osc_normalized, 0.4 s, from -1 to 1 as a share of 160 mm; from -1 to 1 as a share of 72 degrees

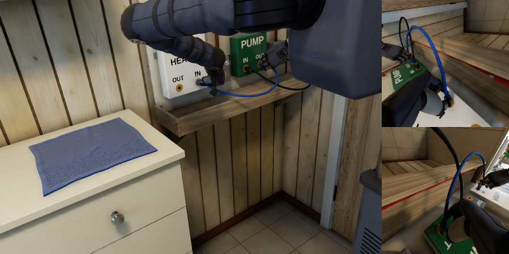R 694 -240 109, 91 -3 -42, -17 89 -42, 0, tips 17 38 123, 17 60 124, 7 44 65, -10 41 58, -21 40 53. L 640 90 109, 86 30 -41, -12 90 41, 0, tips 18 -38 123, 17 -60 124, 6 -45 63, -10 -42 56, -22 -42 51. Base. Camera -406 545 482, 84 -31 -44, -39 -92 -10

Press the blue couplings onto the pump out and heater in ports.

[-0.073, 0.019, -0.065, -0.001, 0.001, -0.006, 1.00, 0.000, 0.000, 0.000, 0.000, 0.000, 0.000, 0.000, 0.007, -0.009, 0.001, 0.004, -0.010, -0.004, 0.006, -0.004, -0.067, -0.046, -0.052, -0.001, 0.004, 0.003, 0.99, 0.000, 0.000, 0.000, 0.000, 0.000, 0.000, 0.000, 0.000, 0.000, 0.000, 0.000, 0.000, 0.000, 0.000, 0.000, 0.010, 0.000, 0.002]
